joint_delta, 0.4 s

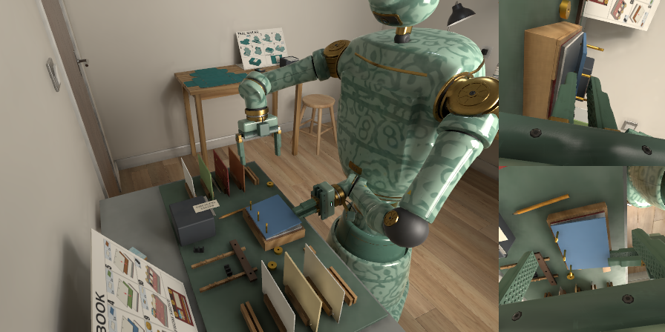R joints 73 34 -62 113 122 -124 25, 441 -112 205, 0 17 -98, -100 0 0, 110. L joints 52 15 -117 109 11 -139 71, 391 38 71, 99 -1 -15, 15 0 99, 14. Torso joints 308. Base. Camera 799 627 699, -33 -77 -54, -91 41 -2

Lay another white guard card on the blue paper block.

R499500500499499500499500 L535603481624508495499512 B500500500
